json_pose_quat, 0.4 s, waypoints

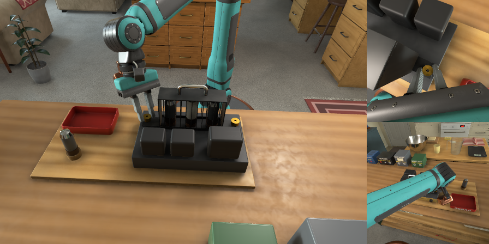R 615 -171 83, 27 27 -92, 73 -69 1, 24. Base. Camera 1117 36 547, -72 -14 -68, -21 98 2
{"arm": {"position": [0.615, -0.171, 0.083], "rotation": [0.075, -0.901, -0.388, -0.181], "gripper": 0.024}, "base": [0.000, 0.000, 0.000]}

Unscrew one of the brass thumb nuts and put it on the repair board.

{"arm": {"position": [0.618, -0.172, 0.082], "rotation": [0.154, -0.612, -0.767, -0.121], "gripper": 0.000}}
